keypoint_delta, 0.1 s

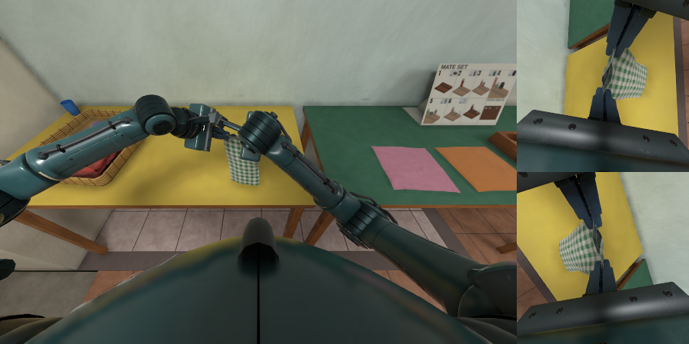R -26 335 406, -13 67 73, 18 -70 69, 2. L -103 334 428, 48 67 56, -18 71 -68, 2. Base. Head 0 50. Camera 587, 0 77 64, 100 0 0

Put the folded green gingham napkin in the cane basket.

R477470512505505494506513489 L480471519501507488501515483 B500500500 E500499
